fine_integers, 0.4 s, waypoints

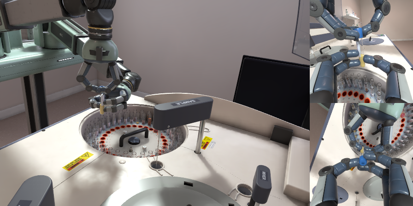R 708 -215 137, 0 0 -100, 79 61 0, 0, tips 0 -10 130, 12 12 132, -12 -2 127. L 709 -214 95, 26 -97 0, -95 -26 -16, 6, tips 0 12 130, 12 -12 132, -12 -9 130. Camera 1134 -691 388, -43 81 -40, 86 50 8
70769,-21473,13719,-13818,-28208,6,0,0,-1008,12960,1151,1217,13193,-1152,-178,12698,70919,-21391,9532,13341,-12117,15168,570,0,1223,12964,1152,-1232,13169,-1151,-881,13037

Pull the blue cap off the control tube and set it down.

70945,-21447,14202,-13816,-28204,5,47,0,282,12132,1151,-613,11966,-1151,-518,12358,70758,-21410,9131,13321,-12212,15203,0,0,-378,11862,1152,388,12257,-1151,422,12332
